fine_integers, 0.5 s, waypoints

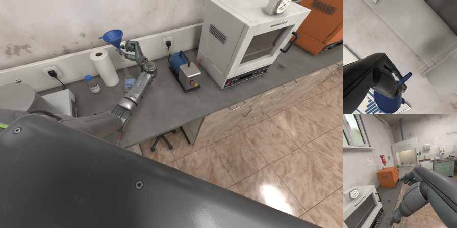R 613 -432 603, 72 33 -61, 59 -76 29, 114, tips 18 -13 147, 25 124 148, 5 125 149, -15 125 145, -33 123 122. L 730 584 263, -16 96 21, -99 -16 -2, 6, tips 18 -38 148, 19 -69 149, 8 -53 75, -12 -51 67, -26 -49 60. Camera 121 24 752, 50 19 -85, 36 -93 0
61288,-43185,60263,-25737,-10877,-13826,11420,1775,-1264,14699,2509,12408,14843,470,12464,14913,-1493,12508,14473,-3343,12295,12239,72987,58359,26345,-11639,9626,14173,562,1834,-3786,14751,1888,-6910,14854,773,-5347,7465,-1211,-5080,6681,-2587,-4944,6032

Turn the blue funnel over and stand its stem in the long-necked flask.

61300,-43210,60242,-25734,-10878,-13834,11420,1774,-1264,14699,2510,12407,14843,469,12464,14914,-1494,12507,14473,-3344,12294,12240,72090,58556,24442,-11106,9356,14736,0,1934,-4886,14451,1988,-6210,14653,767,-5345,7450,-1237,-5112,6666,-2536,-4942,6021
